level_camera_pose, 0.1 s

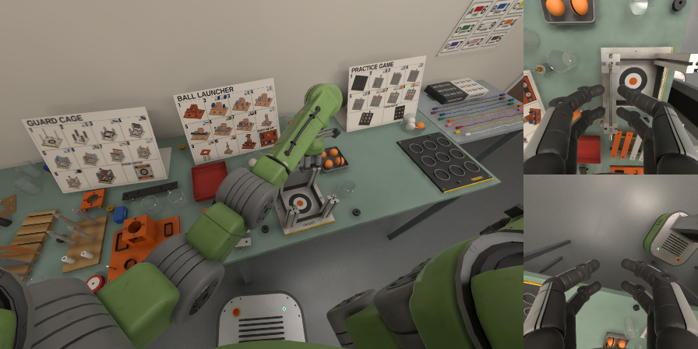R 596 539 162, 0 100 0, -85 0 -53, 29, tips 19 -23 146, 18 23 147, -18 23 147, -18 -23 147. L 150 553 445, 0 100 2, 24 1 -97, 17, tips 18 16 146, 18 -17 146, -18 -16 146, -18 17 146. Base. Camera 729, 0 81 58, 100 0 0
R649635290500600500415500447029t500500500i500500500m500500500r500500500 L537638361500600502524501403017t500500500i500500500m500500500r500500500 B500500500

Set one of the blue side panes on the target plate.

R649635290500600500415500447030t499499501r500500501 L532636361500600501524501403017
